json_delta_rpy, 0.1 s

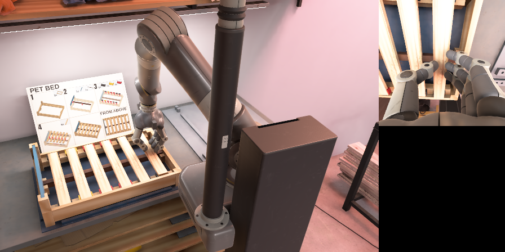R 495 177 106, 3 1 -100, 10 -100 -1, 15, tips 0 -20 176, 30 18 178, 0 18 178, -30 18 178. Base. Camera -590 444 919, 78 -32 -54, -36 -93 3

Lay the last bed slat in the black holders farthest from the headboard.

{"arm": {"position": {"x": -1.4, "y": -0.4, "z": -2.0}, "grip": 0.00}}
